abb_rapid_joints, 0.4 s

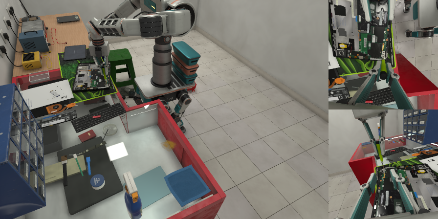R joints 49 26 -66 99 -96 38 -55, 521 111 898, 10 95 -30, 99 -10 3, 42. L joints 111 43 -113 106 127 -91 155, 532 249 923, 0 0 -100, -93 36 0, 13. Torso joints 268. Camera 670 1339 1595, -33 -65 -68, -90 43 3
T_ROB_R: MoveAbsJ [49.1,25.9,-65.7,98.7,-96.0,37.7,-55.2], vmax, fine, tool0;
T_ROB_R: g_MoveTo 41.8;
T_ROB_L: MoveAbsJ [110.8,42.7,-113.3,105.6,126.9,-90.8,154.9], vmax, fine, tool0;
T_ROB_L: g_MoveTo 13.3;
Set_torso [267.6];

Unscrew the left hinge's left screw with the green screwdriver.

T_ROB_R: MoveAbsJ [49.1,25.9,-65.7,98.8,-96.0,37.7,-55.1], vmax, fine, tool0;
T_ROB_L: MoveAbsJ [111.3,42.7,-113.5,105.6,127.4,-91.0,156.6], vmax, fine, tool0;
T_ROB_L: g_MoveTo 0.4;
